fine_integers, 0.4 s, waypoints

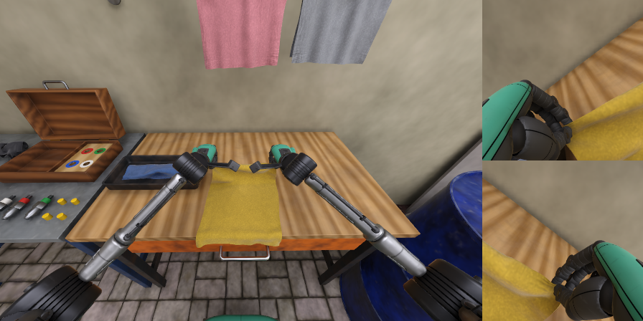R 583 -123 901, 37 0 -93, 93 1 37, 0, tips 17 50 120, 23 60 126, 4 56 124, -12 53 122, -28 55 109. L 583 103 902, 37 -1 -93, -93 0 -37, 0, tips 17 -47 121, 22 -59 126, 5 -55 123, -12 -52 122, -27 -54 109. Base. Head 0 34. Camera 140 0 1311, 75 0 -66, 0 -100 0
58345,-12316,90114,20017,20177,3852,0,1731,4997,12005,2338,5958,12556,410,5636,12380,-1236,5309,12152,-2785,5494,10925,58331,10341,90198,-20212,20186,-3895,0,1657,-4662,12070,2161,-5857,12577,459,-5481,12349,-1244,-5205,12199,-2729,-5437,10913,0,0,0,-10,6014

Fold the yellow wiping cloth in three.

54526,-12070,87995,19290,19420,4953,0,1900,6968,10888,2029,4138,11817,455,5027,12070,-1237,5395,12154,-2770,5585,10927,54516,10561,88280,-19441,19426,-5055,0,1911,-6841,10868,1981,-3872,11742,473,-5075,12104,-1245,-5280,12199,-2730,-5431,10914,-25,0,0,-13,6010
